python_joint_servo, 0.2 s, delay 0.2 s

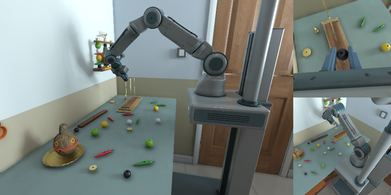R joints -2 49 -13 82 -40 63 -59, 615 -218 249, -18 -68 -71, -97 26 0, 24. Torso joints 592. Base. Camera 229 862 434, 20 -94 -28, -98 -21 1
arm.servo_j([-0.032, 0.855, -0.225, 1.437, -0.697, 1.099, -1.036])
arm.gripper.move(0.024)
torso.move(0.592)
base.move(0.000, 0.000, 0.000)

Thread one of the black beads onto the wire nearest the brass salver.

arm.servo_j([-0.033, 0.867, -0.225, 1.439, -0.699, 1.089, -1.026])
arm.gripper.move(0.018)
